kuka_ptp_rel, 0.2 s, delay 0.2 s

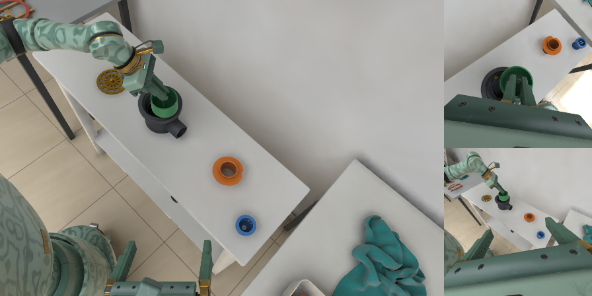R joints 71 70 -31 135 -97 73 -30, 407 -168 402, 43 73 -53, 90 -38 21, 110. L joints 47 56 -34 118 -147 93 -10, 526 264 189, 51 -26 -82, -45 -89 0, 11. Torso joints 317. Camera 396 -251 930, 26 37 -89, 92 -38 12

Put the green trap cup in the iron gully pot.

L: PTP_REL {A1 -1.52, A2 1.03, A3 1.08, A4 0.30, A5 0.44, A6 -1.15, A7 0.81}
L: GRIP(0.0)
